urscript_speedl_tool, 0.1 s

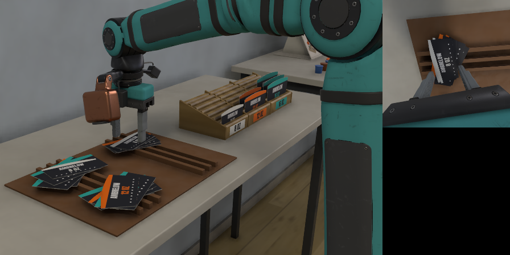R -135 390 1013, 0 100 0, 90 0 -44, 59. Camera 430, 1 34 94, 100 -2 0

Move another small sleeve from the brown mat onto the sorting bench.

speedl(in_tool([0.003, 0.001, 0.026, 0.00, 0.00, 0.00]), a=5)
rq_move(119)
